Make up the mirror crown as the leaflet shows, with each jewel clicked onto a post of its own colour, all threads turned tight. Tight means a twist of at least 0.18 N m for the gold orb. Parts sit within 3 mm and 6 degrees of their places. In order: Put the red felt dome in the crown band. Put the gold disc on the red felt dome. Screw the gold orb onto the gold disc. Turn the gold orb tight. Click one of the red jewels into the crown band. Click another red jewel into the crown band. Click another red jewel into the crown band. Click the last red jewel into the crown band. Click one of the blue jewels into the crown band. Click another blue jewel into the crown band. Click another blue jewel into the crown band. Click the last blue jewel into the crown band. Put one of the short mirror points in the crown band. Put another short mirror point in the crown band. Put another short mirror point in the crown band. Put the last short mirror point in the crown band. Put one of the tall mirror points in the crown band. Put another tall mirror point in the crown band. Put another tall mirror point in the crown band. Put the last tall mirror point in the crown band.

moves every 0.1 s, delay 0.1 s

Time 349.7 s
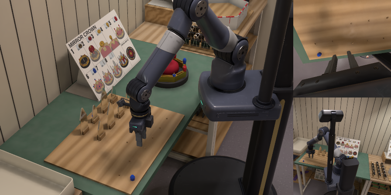C536 R492756533502600500531500595034e536636574

R485504450500498502500
R487509457500498501500
R490515465
R494517478
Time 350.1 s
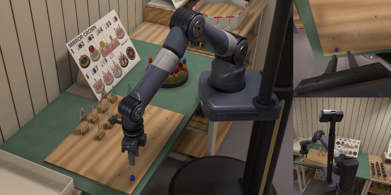C536 R485759513500600501528499596034e533648563

R498516491
R499513499
R500510501
R501505501
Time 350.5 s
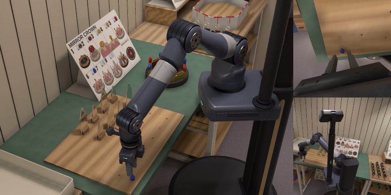C536 R484766508500600501528499596034e530656558

R501501501
hold
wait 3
R501498502
hold
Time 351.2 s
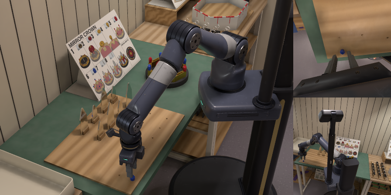C536 R484767508500600501528499596034e530657558

hold
R501500501
hold
R501500501
R501503501
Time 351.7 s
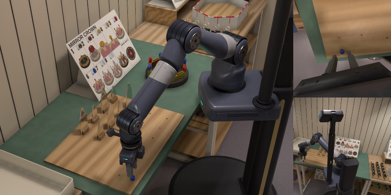C536 R484767509500600501528499596034e530657558

R501508501
R501514501
R501517501
R501514501
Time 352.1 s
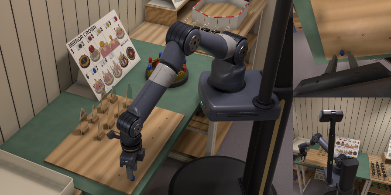C536 R484771509500600501528499596034e529659557

R501509500
hold
R501500501
R501499501500500501466
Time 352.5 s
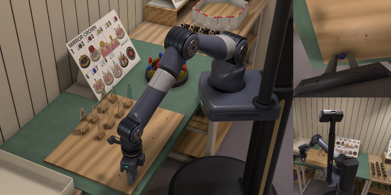C536 R484776509500600501528499596034e528662556

hold
R500499501500500500500
hold
hold
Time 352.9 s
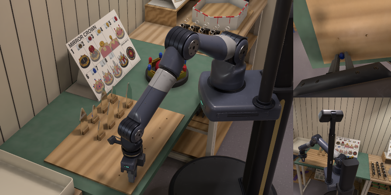C536 R484776509500600501528499596017e529662556

R501499501
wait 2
R501493501
R501486502
R503479510
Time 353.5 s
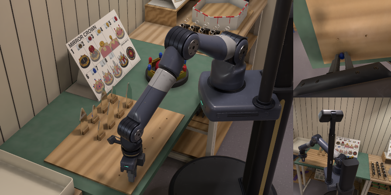C536 R484775509500600501528499596017e529661556

R507476520500501500500
R511478534500502500500
R514483546500503500500
R516488552500504500500
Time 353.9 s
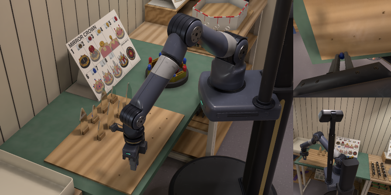C536 R487766517499600500529500596017e531650562

R516491552500504500500
R516492553501504499500
R516492554501503499500
R516493552500503500500
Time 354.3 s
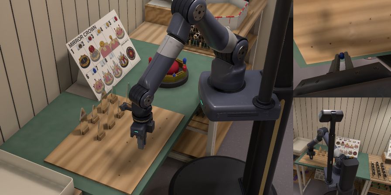C536 R495761543500600500535500594017e535634577

R516493552500504500500
R516492553501504500500
R516492553501503500500
R516492553500503500500
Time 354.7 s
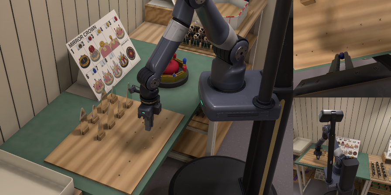C536 R502758566500600500540500592017e539626590

R516493553500503500500
R516493553501503500500
R516493552501504500500
R516493552501504500500
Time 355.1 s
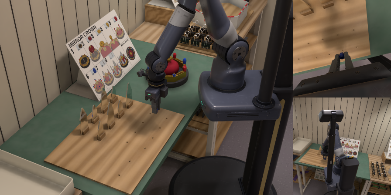C536 R508756586499600500544500590017e543621600

R516492554500503500500
R515492554500503500500
R515493553501504500500
R515493552501504500500
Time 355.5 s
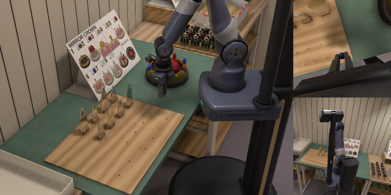C536 R515752609499600499549501587017e549616613

R515493552501503499500
R516493553501503499500
R515493554501504500500
R515493554501504500500
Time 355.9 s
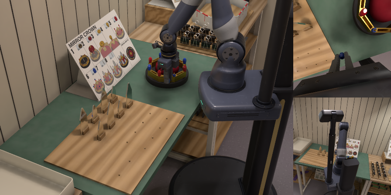C536 R522749632500600500553500585017e557614624

R514495552501503500500
R512500548501503500500
R511506543501503499500
R507512528
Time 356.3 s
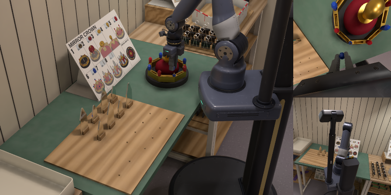C536 R530748656499600500559501581017e560614635

R503516515
R501515506
R500511502
R500506500
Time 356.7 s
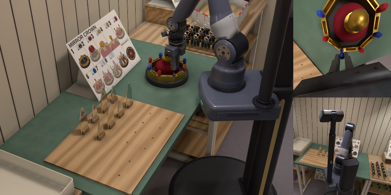C536 R531754662500600500559500581017e556617641

hold
R500500500
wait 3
R500500500
R499501500
hold
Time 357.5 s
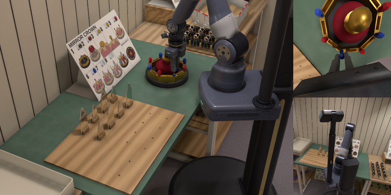C536 R531755662500600501559500581017e555618642

hold
hold
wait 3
R501503499
R501506499
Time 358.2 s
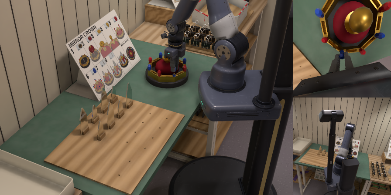C536 R531756662500600501559500581017e554618642

R500507499
R500507500
R501507500
R500507500
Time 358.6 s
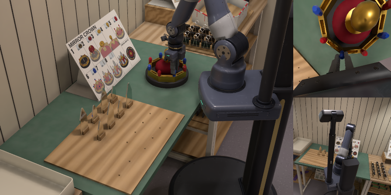C536 R531759662500600501559500581017e551620645

R500508500
R500509500
R501510500
R501513500
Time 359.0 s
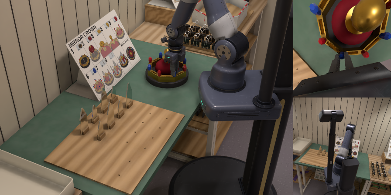C536 R531761662499600501559500581017e549621646

hold
hold
R501508500
R501504500
R501500500
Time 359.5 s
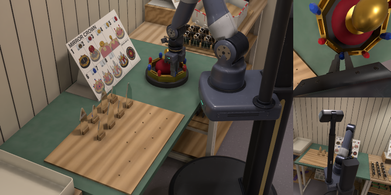C536 R531762662499600501559500581017e549622646

R501497500
hold
hold
hold
R500497500500500500513
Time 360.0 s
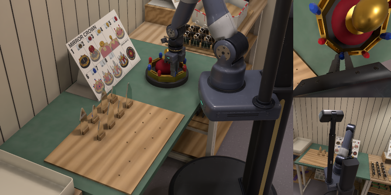C536 R531762662500600501559500581017e549622646

hold
hold
hold
hold
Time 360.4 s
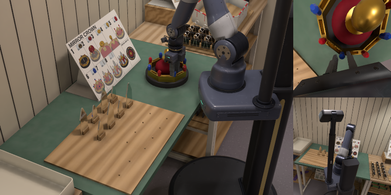C536 R531761662500600501559500581030e550621646

hold
R501495500
R500489499
R494481496
R487478493500501500500
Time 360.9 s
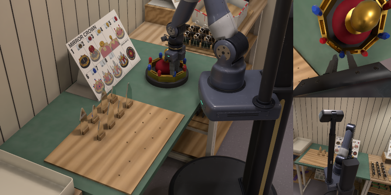C536 R531759662499600501559500581030e552620644

R480481491500507500500
R476487489500513500494
R474491488500516500500
R473493488500518500500
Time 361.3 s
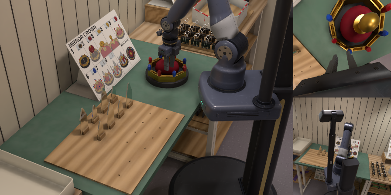C536 R523750658500600501567499574030e555616636

R473495487499518500500
R473496487499518500500
R473496487500518500500
R473496488500517501500
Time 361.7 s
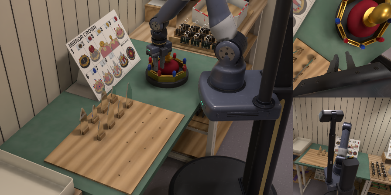C536 R509748652500600501586499550024e549618632

R473497487500517501500
R473497487500518500500
R473496487500518500500
R473496488500518501500
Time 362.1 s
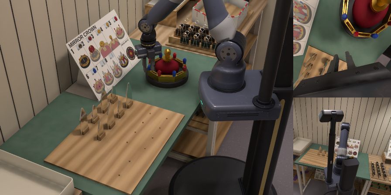C536 R497746646500600501597499525024e544620629

R473496487500518501500
R473496487500517500500
R472495487500517500500
R472496487500518501500
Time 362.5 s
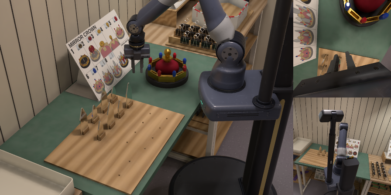C536 R486745641500600501600500502024e539622627

R473496487500518501500
R473496487499518500500
R472498487499517501500
R473501487500516501500
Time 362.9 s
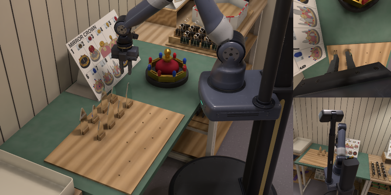C536 R473743635500600501597500474024e533625625

R474505488500513500500
R476510489500509500500
R485513493
R494514497500501501500
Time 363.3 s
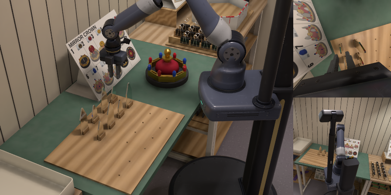C536 R462746630500600501590500456024e525631623

R499512499
R501510500
hold
R501501501
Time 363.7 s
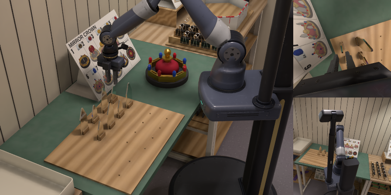C536 R460751629500600501589500455024e521635622

hold
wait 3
R502499500
hold
hold
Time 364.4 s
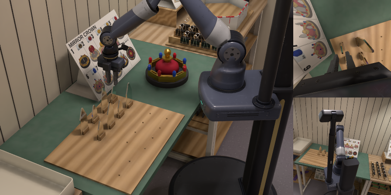C536 R460752629500600501589501455024e521635623

hold
R501502500
R502507500
R502513501500499500500
R501517501
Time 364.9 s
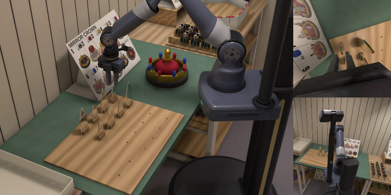C536 R460753629500600501589501455024e521635623

R501518501
R501516500
R502512500
R501507500
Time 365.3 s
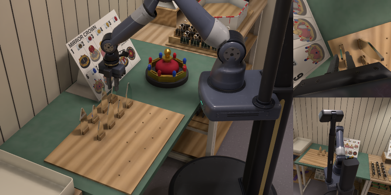C536 R460762629500600501590500456024e516640623

R501503500
hold
hold
R501500501500500500476
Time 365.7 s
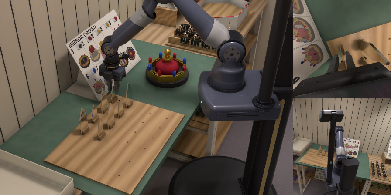C536 R460763629500600501590501456024e516640623

hold
hold
hold
R501499500
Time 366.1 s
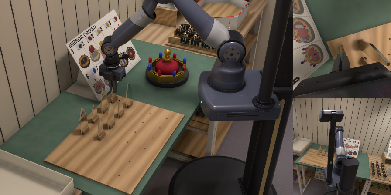C536 R460763629500600501590500456005e516640623

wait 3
R501494500
R501488500
R502479501
R504473504
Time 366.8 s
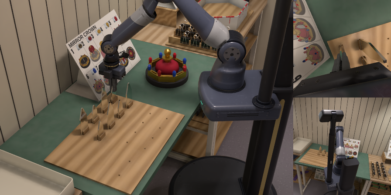C536 R460761629500600501590501456004e517639623

R511473514500501500500
R518476526500503500500
R524481536500505500500
R527486540500507500500
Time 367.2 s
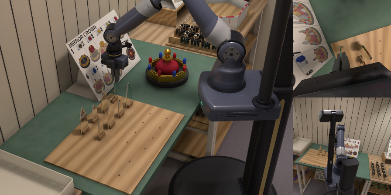C536 R465750635500600501589501454004e525632626

R529489541500508500500
R530491542500508500500
R529492543500507500500
R529492543500507499500
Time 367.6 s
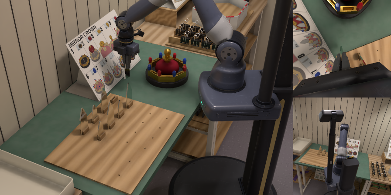C536 R477745653499600500583501444004e534626634

R530491542501507499500
R530491542501507500500
R529492542500508500500
R529492543500508500500
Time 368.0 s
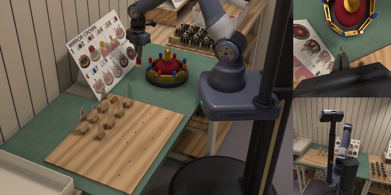C536 R490741672499600500576501436004e543623641

R528492543501507500500
R528494541501506499500
R526501537500505499500
R521507531500504500500
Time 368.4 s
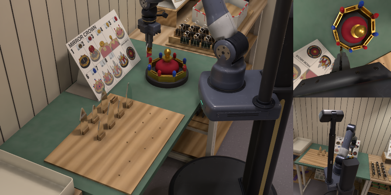C536 R503738691500600500569501427004e549622648

R513512520
R507515509
R502513502
R501510500
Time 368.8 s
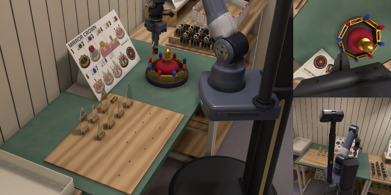C536 R509743700500600500566500425004e550625655

R500505499
hold
hold
hold
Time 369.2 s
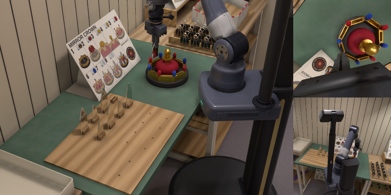C536 R509746700500600500566500425004e549626656

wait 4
R500500499
hold
hold
hold
R501503501500501500500
R501506501
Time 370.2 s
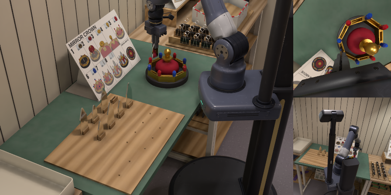C536 R509746700500600500566500425004e549626656

R501508501
R501509500
R501509500
R501509500
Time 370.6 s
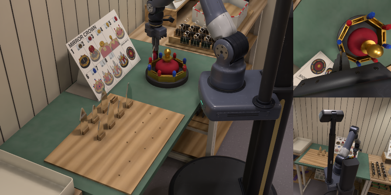C536 R510750701500600500566500424004e547628658

R501510500
R500510500
R500509499
R500507499
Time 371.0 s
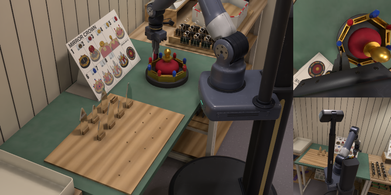C536 R510754701500600500566500425004e546630660

R500504499
hold
hold
R500502500500500501516
hold
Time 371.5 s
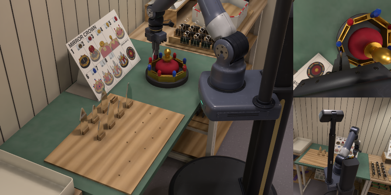C536 R510756701500600501566500424004e545631661

hold
hold
hold
hold
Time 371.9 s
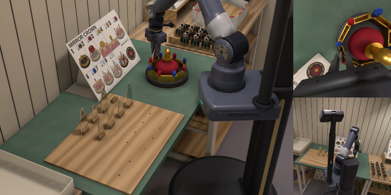C536 R510756701499600501566501424020e545631661

hold
hold
R500493499
R500486499
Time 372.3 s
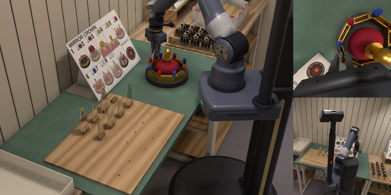C536 R510756701499600501566501424020e545631661

R499476495
R497469489
R491469477500498500500
R486475465500496499504
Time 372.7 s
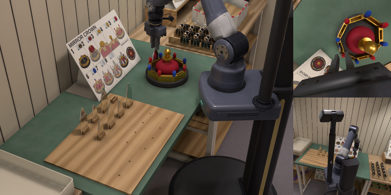C536 R507743696499600501566501425020e549624652

R483486455500495499500
R481495451500494500500
R480500449500494500500
R480501449499494500500
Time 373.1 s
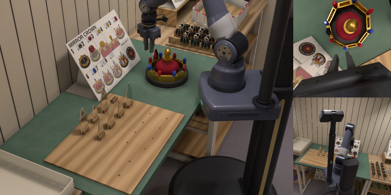C536 R500740678500600501572501430024e549621643

R480501449499494500500
R480500449500494500500
R480500450500494501500
R480501449499494501500
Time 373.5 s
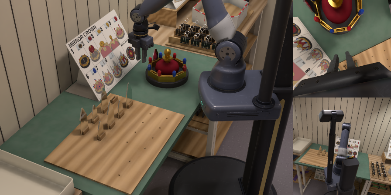C536 R491740655500600502578501437024e545620634

R480501450499494500500
R480501451499494500500
R480501450499494500500
R480501450500494500500
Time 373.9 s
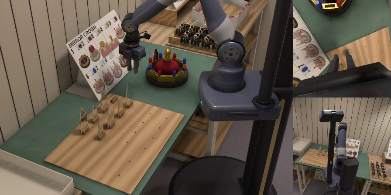C536 R480741630500600501584500446024e539621622

R479501449500494500500
R480503450499494500500
R483509456499495501500
R486515465499496501500
